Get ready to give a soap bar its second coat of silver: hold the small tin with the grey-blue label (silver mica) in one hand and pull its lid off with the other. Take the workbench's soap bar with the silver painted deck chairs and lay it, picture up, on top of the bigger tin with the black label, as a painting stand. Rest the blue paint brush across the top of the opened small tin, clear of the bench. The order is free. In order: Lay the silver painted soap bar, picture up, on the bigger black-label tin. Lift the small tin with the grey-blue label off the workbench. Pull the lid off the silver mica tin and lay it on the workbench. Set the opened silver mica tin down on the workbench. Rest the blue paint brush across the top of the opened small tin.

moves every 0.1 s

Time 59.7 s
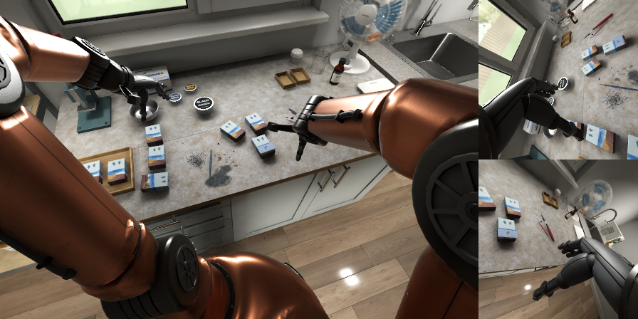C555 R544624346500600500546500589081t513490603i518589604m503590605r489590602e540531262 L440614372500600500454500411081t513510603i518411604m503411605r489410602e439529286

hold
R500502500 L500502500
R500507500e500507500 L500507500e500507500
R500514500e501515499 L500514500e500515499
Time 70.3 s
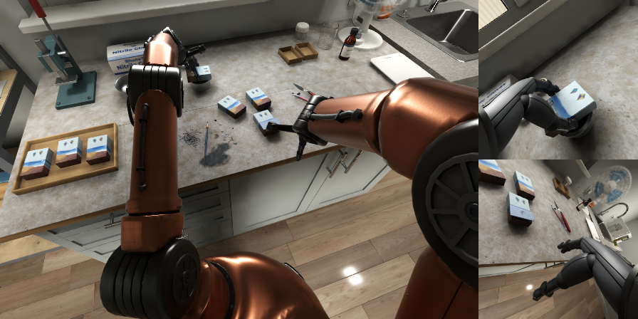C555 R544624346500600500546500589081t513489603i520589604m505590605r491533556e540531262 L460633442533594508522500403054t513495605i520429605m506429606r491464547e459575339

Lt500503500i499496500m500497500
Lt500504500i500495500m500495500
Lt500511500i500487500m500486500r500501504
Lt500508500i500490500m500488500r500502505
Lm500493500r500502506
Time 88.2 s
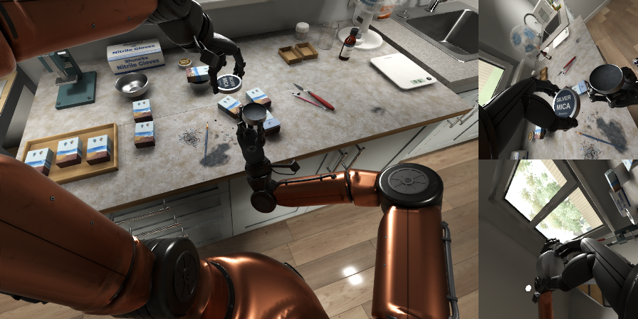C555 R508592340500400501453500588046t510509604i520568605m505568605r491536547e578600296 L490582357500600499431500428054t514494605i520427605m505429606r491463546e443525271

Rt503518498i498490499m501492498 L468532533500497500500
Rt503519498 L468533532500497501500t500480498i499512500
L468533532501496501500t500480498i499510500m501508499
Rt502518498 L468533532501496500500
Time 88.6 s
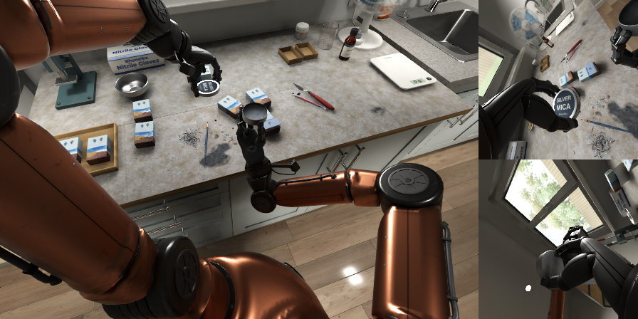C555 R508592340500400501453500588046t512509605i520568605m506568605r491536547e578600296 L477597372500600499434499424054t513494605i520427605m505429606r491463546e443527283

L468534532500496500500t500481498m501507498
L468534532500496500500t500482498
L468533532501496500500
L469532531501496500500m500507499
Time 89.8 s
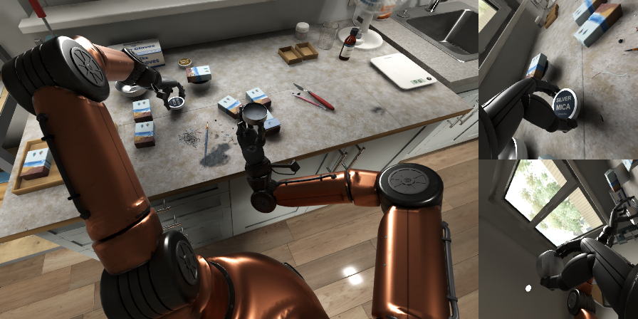C555 R508592340500400501453500588046t512509605i520568605m505568605r491536547e578600296 L442641407500600499447499415054t512494604i520427605m505429605r491463546e434556321

L500515499t501487500i499507500m500506500
L500508500t500496500i500502500m500502500
L500503500t500501500i500499500m500499500
Lt500502500i500496500m500496500
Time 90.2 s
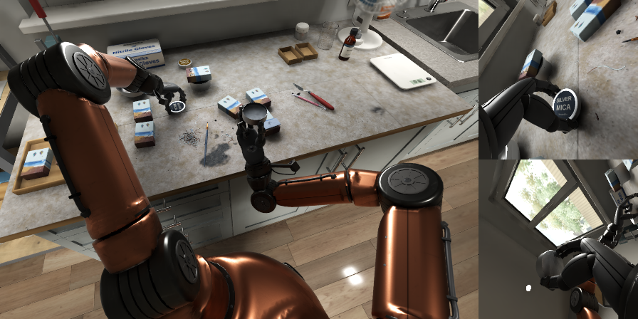C555 R508592340500400500453500588046t512509605i520568605m505568605r491536547e578600297 L442644407500600500447500415056t512496604i520427605m505429605r491463546e432558322

Lt500504500i500494500m500494500
Lt500509500i500487500m500487500r500501504
Li500486499m500487500
Lt500504500i500488498m500488500r500503506
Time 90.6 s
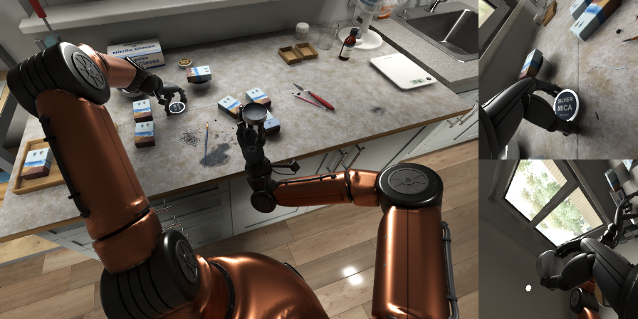C555 R508592340500400500453500588046t512509605i520568605m505568605r491536547e578600297 L442644407500600500447500415074t512504604i520415606m505421605r491464549e432558322

Li500498499m500490500r500502505
Li500504500m500492500r500501504
Lr500500503
Lt500495501i500502501m500502501
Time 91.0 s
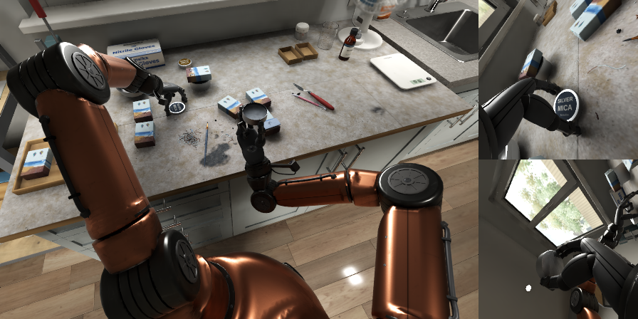C555 R508592340500400500453500588046t512509605i520568605m505568605r491536547e578600297 L442644407500600500447500415077t512504604i520416605m505415605r491466555e432558322

Lt501489501i500503501m500507500r500500499
Lt501484502i500506502m500511501r500500497
hold
R500500500 L501495499t500490501i500503501m500506501r500500499
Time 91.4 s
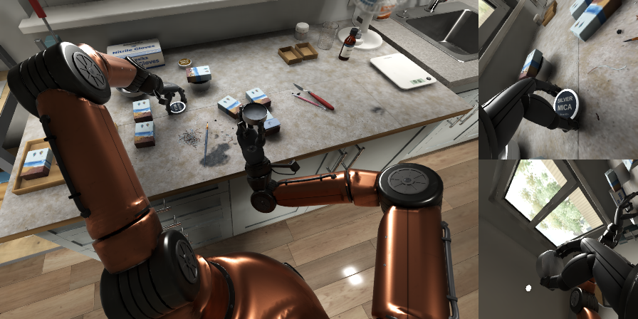C555 R508592340500400500453500588046t512509605i520568605m505568605r491536547e578600297 L442644407500600500447500415062t513496606i520420607m505422605r491466553e432558322

L501483498t500499500i500499499m500499500r500500501
L506468494499501498500t500509499i500497499m500495500r500500503
L515457484498502496500t500512498i500497498m500494499
L523456476496503494500
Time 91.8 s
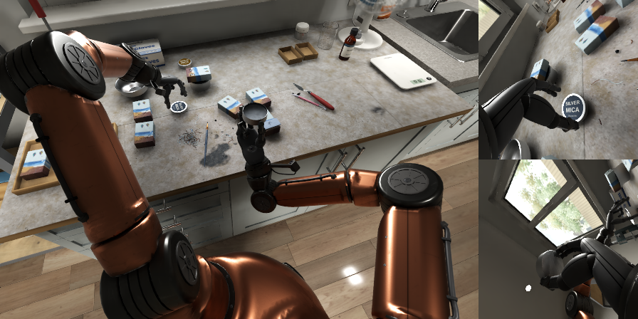C555 R508592340500400500453500588046t512509605i520568605m505568605r491536547e578600296 L445633404502600498445500416068t513499606i520419606m505419606r491466555e435551317

L527460472495504493500
L529464470495504492500i500499500
L531465468494504492500
L531466468494505492500
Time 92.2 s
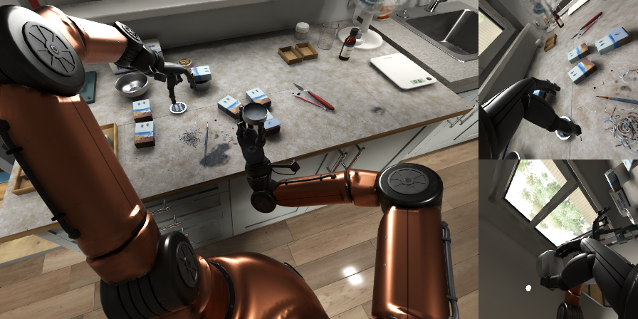C555 R508592340500400500453500588046t512509605i520568605m505568605r491536547e578600296 L458616391513599490441500419075t513504604i520417605m505417605r491466555e437540307

L531466468494505492500
L531466468493504492500
L531466468493504492500
L531467469493505492500
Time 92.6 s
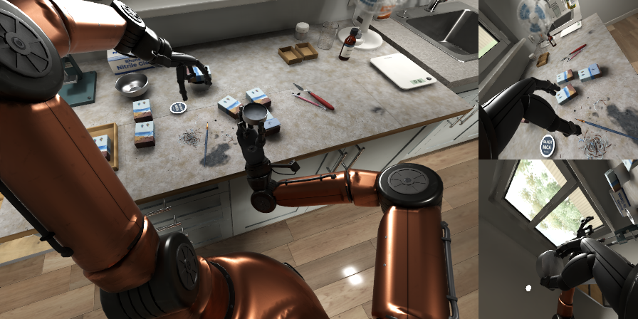C555 R508592340500400500453500588046t512509605i520568605m505568605r491536547e578600296 L472602376523595480436500423075t513504604i520417605m505417605r491466555e440533296

L531466469493505492500
L531466468493504493500
L531465468493504493500
L532468468494505493500
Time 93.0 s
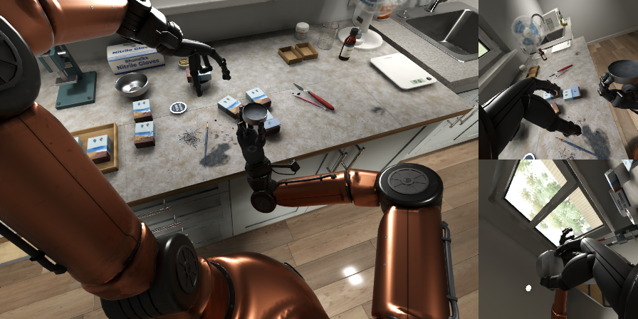C555 R508592340500400500453500588046t512509605i520568605m505568605r491536547e578600296 L485587363531590469431499428075t513504604i520417605m505417605r491466555e442529287

L533471467494505493500
L532482467494503494500
L532496468496502496500
L528507471
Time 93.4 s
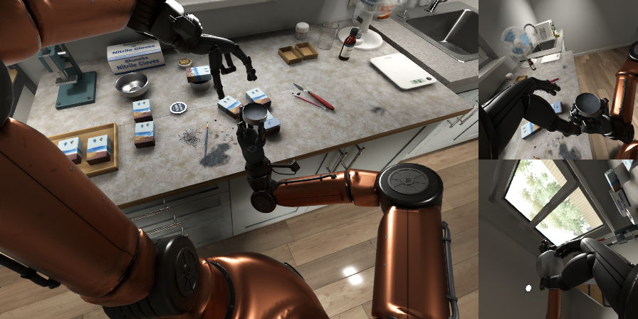C555 R508592340500400500453500588046t512509605i520568605m505568605r491536547e578600296 L500579348537584461427500432075t513504604i520417605m505417605r491466555e443526279

L523511476
L515510484
L507505493
hold
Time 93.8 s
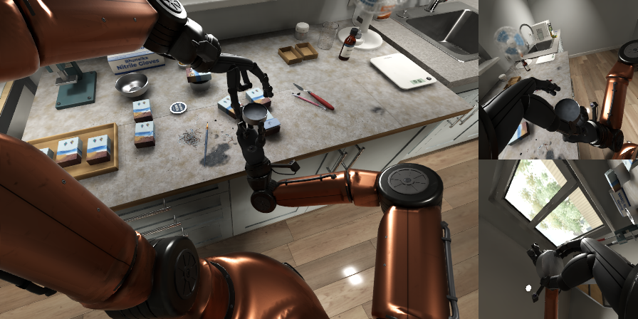C555 R508592340500400500453500588046t512509605i520568605m505568605r491536547e578600296 L506583341537584460427500432075t513504604i520417605m505417605r491466555e443525275

hold
hold
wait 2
L499499501
hold
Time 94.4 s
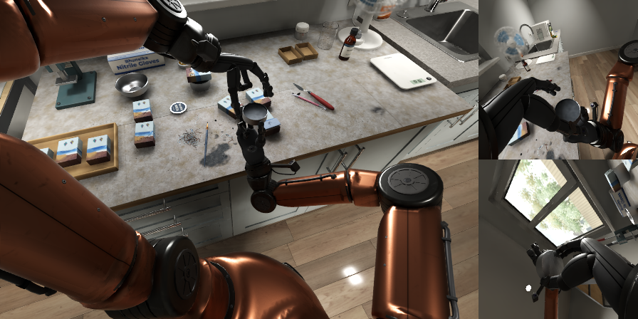C555 R508592340500400501453500588046t512509605i520568605m505568605r491536547e578600296 L506582341537584460427500432075t513504604i520417605m505417605r491466555e443525275

hold
hold
L501506500t500496500i500501500m500502500
L501513499t500492501i500503500m500504500r500500498
L501515499t500489500i500510500m500511500r500501500
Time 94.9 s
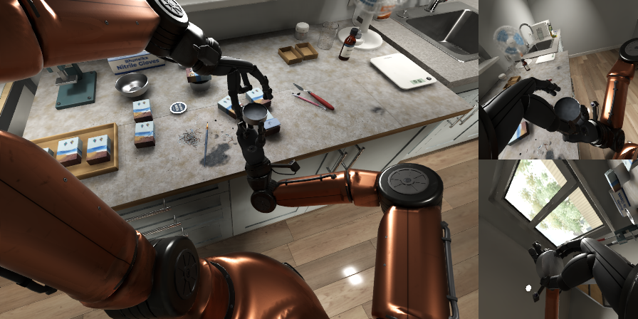C555 R508592340500400501453500588046t512509605i520568605m505568605r491536547e578600296 L506585341537584460427500432070t513501605i520419605m505419605r491466555e443525276

L501514499t500488500i500511500m500513501r500500501
L501508500t500490500i500511500m500512501r500500501
L500503500t500489500i500511500m500512500
Lt500499500i500499500m500500499
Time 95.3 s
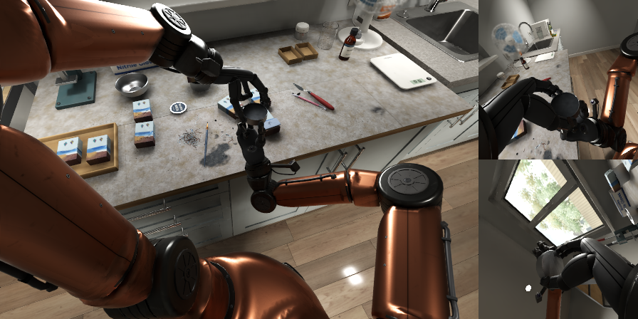C555 R508593340500400501453500588046t512509605i520568605m505568605r491536547e578600296 L507589341537584460427500432049t513492605i520430606m505431606r491466556e443526277

Lt500494500i499500500m500501499r500500499
Lt500489499i499502500m500503499r500500497
Lt500488499i499505500m500505499
Rt502513499i500493499m500495499 Li500506500m500506499
Rt500504500i500498500m500498500 Lt499489499i500507500m500507499r500500498
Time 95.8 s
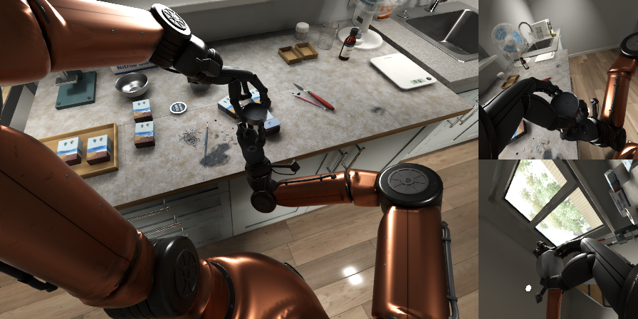C555 R508592340500400501453500588046t513509605i520569605m505568605r491536547e578600296 L507589341537584460427500432049t513490605i520429606m505430605r491466553e443526277

Rt500499500i500501500m500501500 Lr500500498
Rt500497500i499503500m500503500 Lr500500498
Rt500495500i499505500m500505500
Rt500490500i500511500m500511500r500499504 Lr500500498
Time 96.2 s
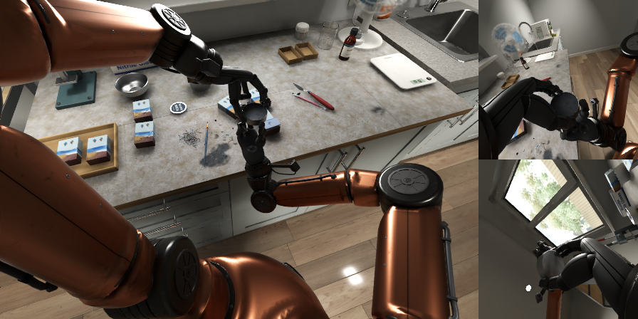C555 R508592340500400500453500588055t512505605i519573605m505572606r491536547e578600296 L507589341537584460427500432048t512490605i520429606m505430605r491466551e443526277

Rt500493500i500508500m500509500
Ri500504500m500505500r500499504
R500502500t500498500i500502500m500503500r500499504 L500498500t501488499r500499498
R500512500r500499504 L499489501
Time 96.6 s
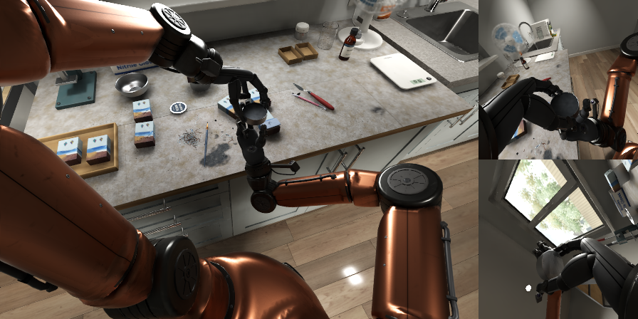C555 R508593340500400500453500588069t512499605i520580605m505580606r491535553e578601296 L507588341537584460427500432048t512490605i520429606m505430605r491466548e443526277

R502522499 L496481505500499500500
R511524498501502500500r500499502 L487483517500496500500
R520522497500505500500 L476490531500493500500t502489499r500499499
R528516496500507500500e519515489 L469500540499492500500
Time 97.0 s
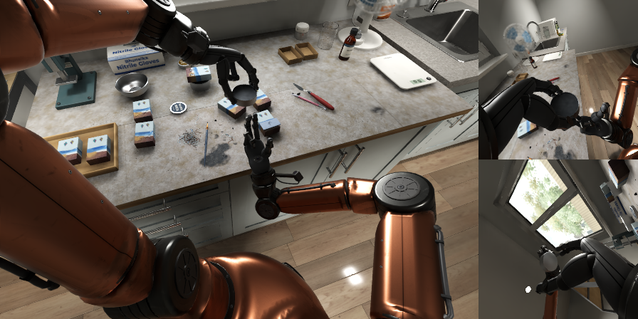C555 R513603339500400500457500591070t512498605i520581605m505581606r491534555e580607296 L500583351539584463432500427048t513491605i520429606m505430605r491465547e443526279

R532510494500508500500e525512485 L467507543500492500500
R534507494500508500500e525508484 L467512544500493500500
R533506493500507500500e525509482 L467515544500494500500
R531505494500507500500e523513481 L466517544500494500500
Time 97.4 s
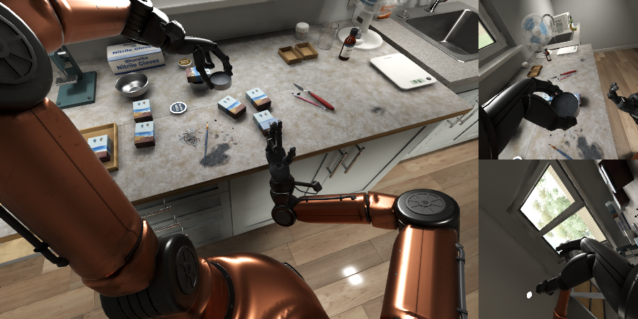C555 R528606337500400501468501595070t512498605i520581605m505581606r491533555e590612289 L485588370543584466439499421048t514491605i520430606m505431605r491464547e442530292

R526504495501506500500e519508484 L467517543501493500500
R515503497501504500500e510504491 L467517543501492500500e491521531
L467517543500491500500
L466517543500488500500
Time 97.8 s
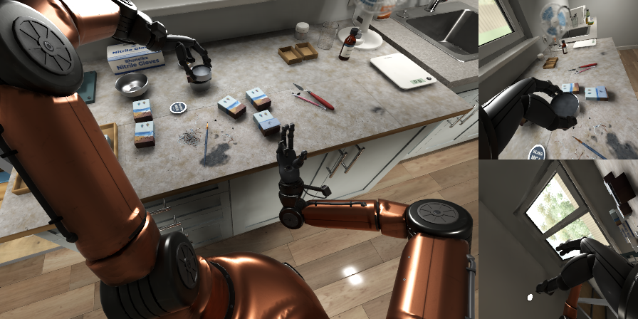C555 R533607336500400500473500596070t512498605i520581605m505581606r491533555e595614284 L471596389547584472450499413048t514491605i520430606m505431605r491464547e438539306

L468517542500486500500
L468516541501483500500
L467517542501480500500
L467517542500477500500
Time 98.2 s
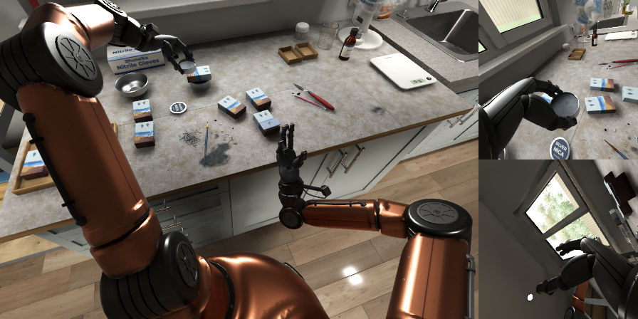C555 R533607336500400500473500596070t512498605i520581605m505581606r491533555e595614284 L457604408553584486475500403048t514491605i520430606m505431605r491464547e436549316

L468517541500475500500
L468516541501473500500
L469515540501471500500t500488498i499505499
L470515538500470500500
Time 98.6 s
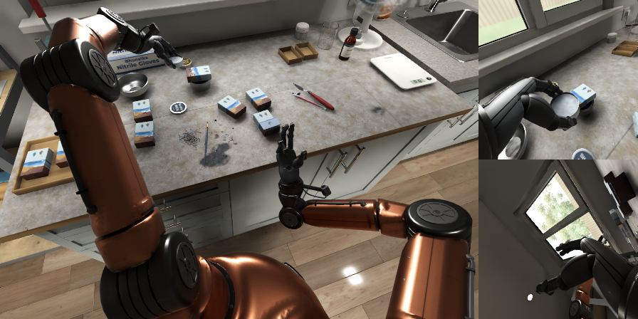C555 R533607336500400500473500596070t512498605i520581605m505581606r491533555e595614284 L443611426554584508515499401048t513491605i520429605m505431605r491464547e437557324

L472515537500470501500
L472515537501470501500
L473516537501470500500
L475522533501472500500
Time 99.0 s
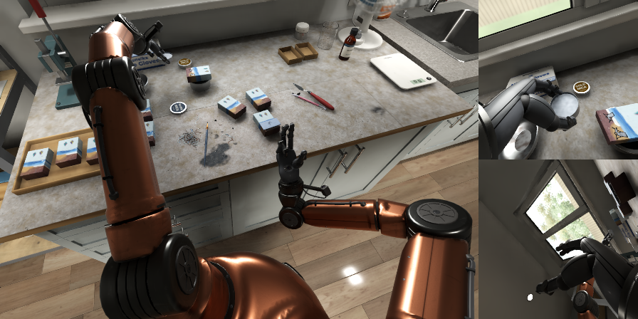C555 R533607336500400500473500596070t512498605i520581605m505581606r491533555e595614284 L431618443545584530556499417048t513491604i520429605m505431605r491464547e443568333

L480530529501476500500
L488537519501485500500
L495542509500493500500
L497539502
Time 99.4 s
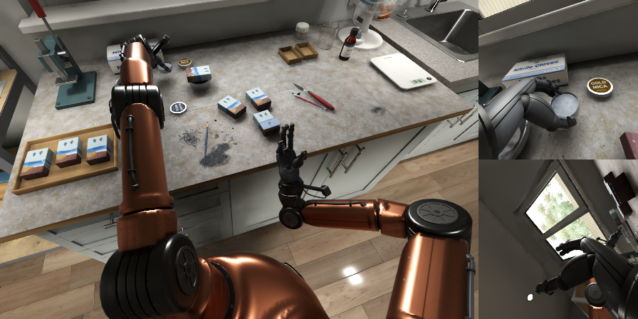C555 R533607336500400500473500596070t512498605i520581605m505581606r491533555e595614284 L426635450539584538570499429048t513491604i520429605m505431605r491464547e446586340

L499533500
L500524500
L500516500t499491500i500504500m500504500
L500508499t500497500i500501500m500501500
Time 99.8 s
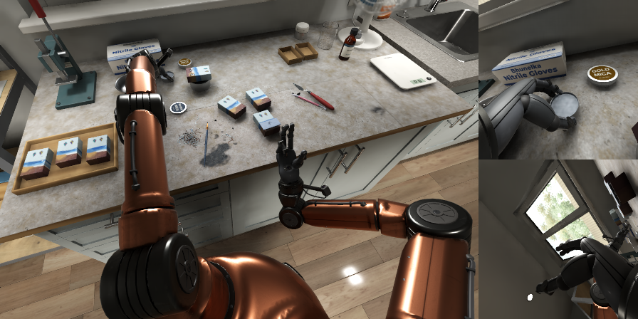C555 R533607336500400500473500596070t512498605i520581605m505581606r491533555e595614285 L426644450539584539570500429049t513491604i520430605m506431605r491464547e446592341

Lt500501500i500499500m500498500
Lt501503500i500496500m499496500
L500505500499500500500t500504500i500494500m499494501
R500500500 Lt500510500i500491500m499487501r500501504
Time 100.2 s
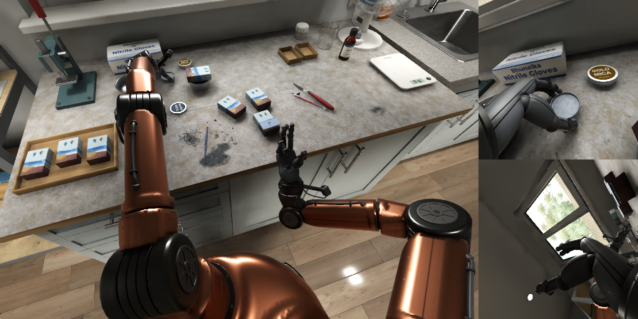C555 R533607336500400500473500596070t512498605i520581605m505581606r491533555e595614285 L426644450538584539571501429055t513495604i520425605m506431604r491464547e446592341

L500504499i500494500m499485501r500502505
Lt500505500m499484501r500502507
Lm498486500
Lr500500503
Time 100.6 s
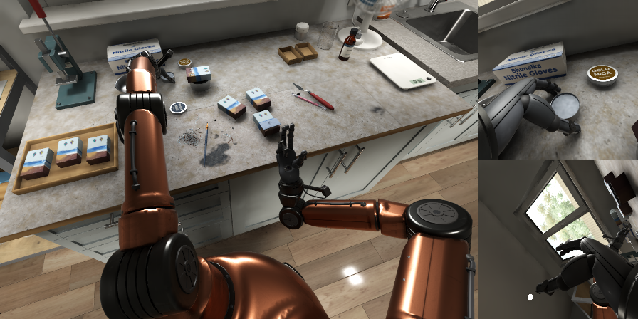C555 R533607336500400500473500596070t512498605i520581605m505581606r491533555e595614285 L426644450538584539571501429071t513502604i520420605m506417605r492467554e446592341

Lm497492500r500500502
hold
R499500501 Lm497496500
Lm497497500
Lm497498500
Lm497499500
hold
L500499499t499501500i500499500
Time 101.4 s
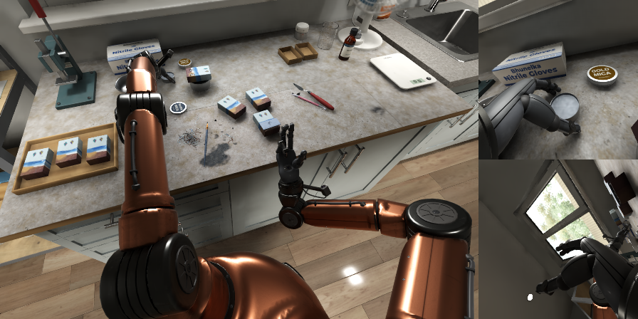C555 R533607336500400500473500596070t512498605i520581605m505581606r491533555e595614285 L426644450538584539570501429071t513502604i520420605m506416605r492467555e446592341

L500488498m497499501
L500478499m498500501
L500473499m501503500
L500479499m502504500
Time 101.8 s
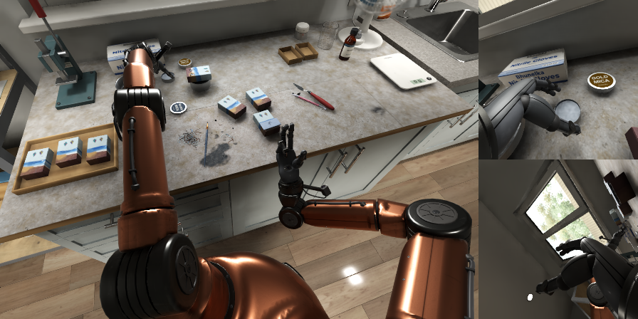C555 R533607336500400500473500596070t512498605i520581605m505581606r491533555e595614285 L426636450538584538570500429073t512503604i520419605m503416606r492467555e446588340

hold
hold
R500499500
hold
Li499499500m500501500
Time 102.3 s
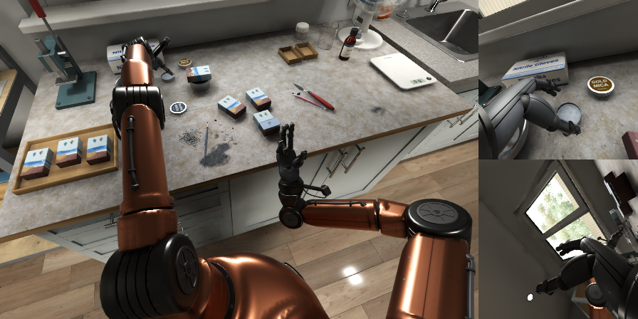C555 R533607336500400500473500596070t512498605i520581605m505581606r491533555e595614284 L426634450539584538570500429072t512503604i520419605m505419605r492467555e446587340

Lt500502500i497497500m500512498
Lt500505500i495494500m499534485
Lt500506499i494494499m500539469
Lt500506499i495495499m501530461
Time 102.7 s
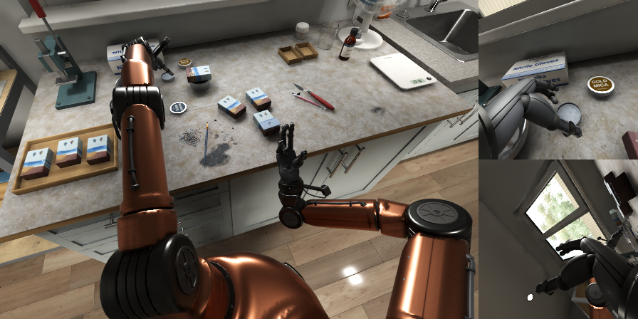C555 R533607336500400500473500596070t512498605i520581605m505581606r491533555e595614284 L426634450539584538570500429063t512507604i516413605m504450591r492467555e446587340

hold
hold
Lm500501496
hold
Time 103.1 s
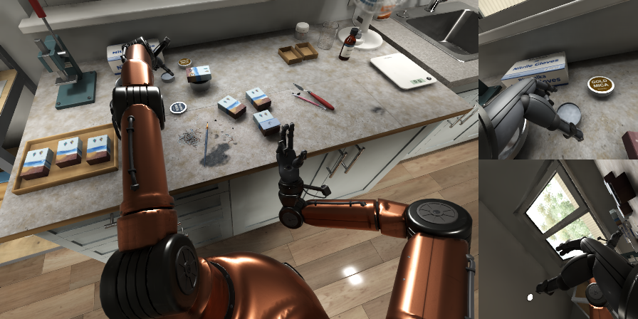C555 R533607336500400500473500596070t512498605i520581605m505581606r491533555e595614284 L426634450539584538570500429060t512511603i513412604m505463563r492467555e446587340

Lm500500499
L500499500t500496501i500503501
L501490499t501490500i500509498
L501479496500502500500t501486495i500512493
L506475486498510502500t500486488i500512488
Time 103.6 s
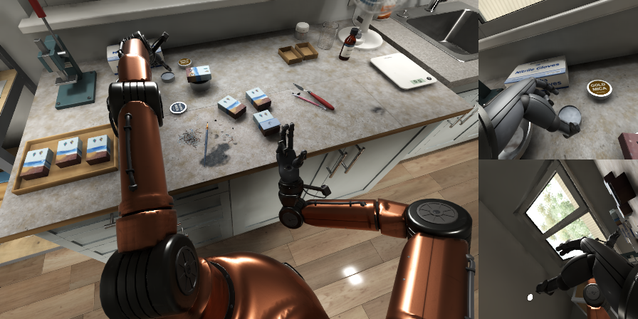C555 R533607336500400500473500596070t512498605i520581605m505581606r491533555e595614284 L426629449539584537568500427042t513498602i513425601m505463563r492467555e446584339

L513481474497520504500t500489487i500510488
L518488466496526505500t500490491i501510493
L519494464496528506500t501489496i501510497
R500500500 L519498464497528507500t501490499i501511500
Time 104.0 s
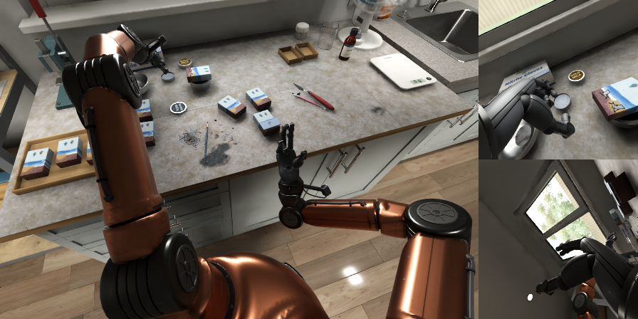C555 R533607336500400500473500596070t512498605i520581605m505581606r491533555e595614284 L434625434542589517537500407022t514485591i514437592m505463563r492467555e441566331

L519500464498528507500t501491500i501506500
L519499464498528506500t500499499i500501499m500500499r500500499
L519499464499528506500t500499500i501504500m500501500r500499500
L519500464500527507500t500499500i500502500m500501500
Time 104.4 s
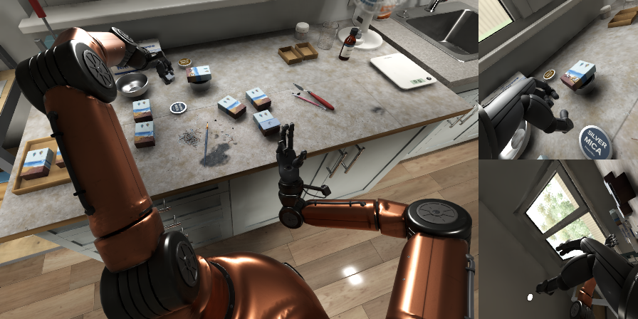C555 R533607336500400500473500596070t512498605i520581605m505581606r491533555e595614284 L442625418536593499496500400015t514480591i514443592m505464562r492466555e435558323

L519500463500528507500t500501500i501506499m500500499r500500499
L519499464501528507500t500497500i500502500m500499500r500501500
L519499464502528506500t500499500i500501500
L520499463502527506500t500496499i500502499m500500499r500500499
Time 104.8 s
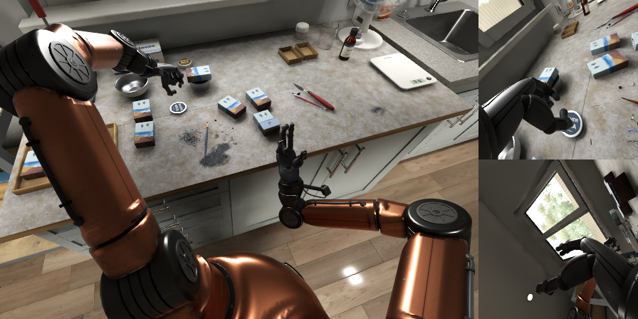C555 R533607336500400500473500596070t512498605i520581605m505581606r491533555e595614284 L450625402524596489456500410012t514478591i515446591m505463562r492467555e432551316

L520500462502527506500t500498500i499500500m500500501r500500501
L520500462503528506500t500498499i500503499m500501500r500499500
L520500463504528505500t500501500i500500501m500500501r500500501
L519499463505527504500t500498499i500502499m500500499
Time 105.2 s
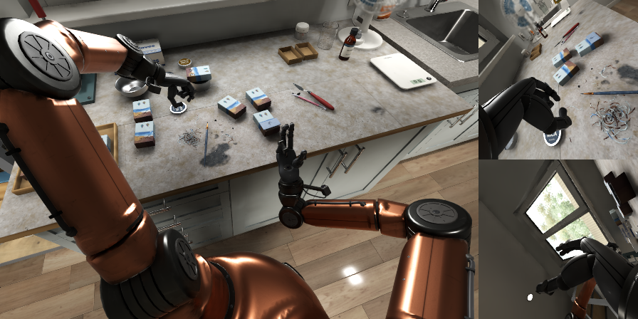C555 R533607336500400500473500596070t512498605i520581605m505581606r491533555e595614284 L458625385511599487424500435009t514477590i515447591m505464562r492466555e432545310

L519499462505527504500t501499501i500499501m500499500
L519499462505528503500
L519500462506528503500t500500501m500500501
L519503462506527502500i500499500
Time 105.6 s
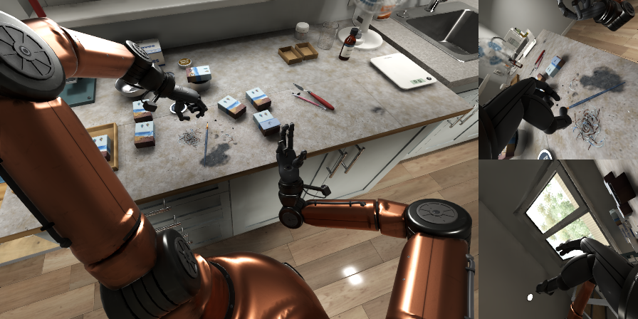C555 R533607336500400500473500596070t512498605i520581605m505581606r491533555e595614284 L466625369502600494404500471008t515476591i515446592m505463562r492466555e433540303

L519507463506526502500
L515519471504521501500
L508532482502513500500
L503537492501507500500
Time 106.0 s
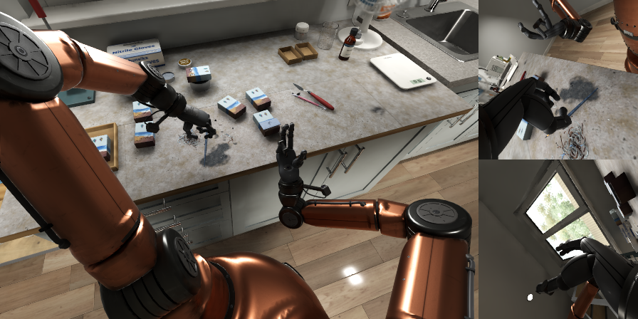C555 R533607336500400500473500596070t512498605i520581605m505581606r491533555e595614284 L471635358500600499400500498009t514476591i515446592m505464562r492466555e433540303

L501532498
L500520499
hold
L500501500
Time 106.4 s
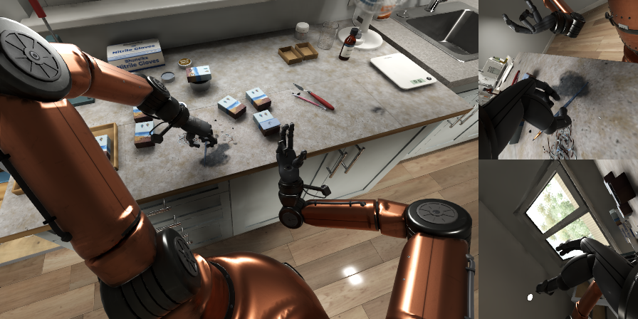C555 R533607336500400500473500596070t512498605i520581605m505581606r491533555e595614285 L471642358500600500400500499009t514476591i515446592m505464562r492466555e431544307

hold
hold
L501504500
L503511501
L503514501
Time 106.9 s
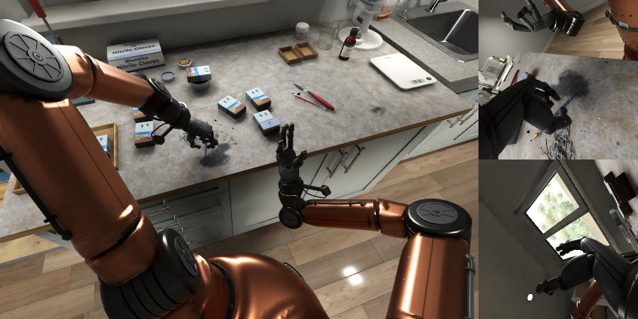C555 R533607336500400500473500596070t512498605i520581605m505581606r491533555e595614285 L472644358500600500400500499009t514476591i515446592m505464562r492466555e431545309

L501513500
L500508499
hold
hold
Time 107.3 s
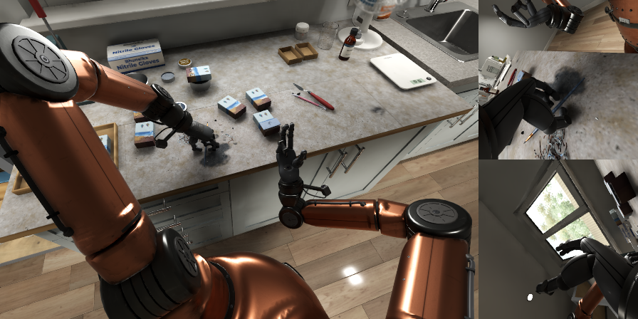C555 R533607336500400500473500596070t512498605i520581605m505581606r491533555e595614285 L472648359500600500400500499009t514476591i515446591m505464562r492466555e430547311

Lt500495500i500504501
hold
Li500504501
L499502500i500505501
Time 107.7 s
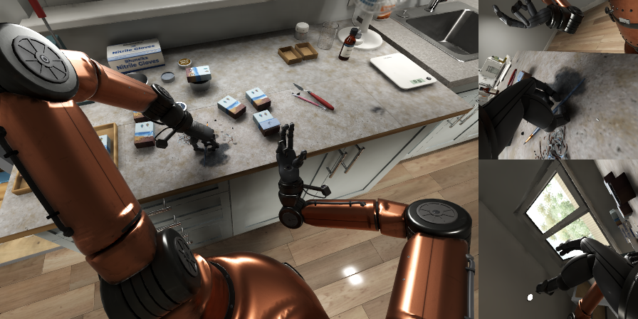C555 R533607336500400500473500596070t512498605i520581605m505581606r491533555e595614285 L473648359500600500400500499003t514471591i515449591m505464562r492466555e430547311

hold
Lt500498500i500505500
Lt500497500i500505500
Lt500497500
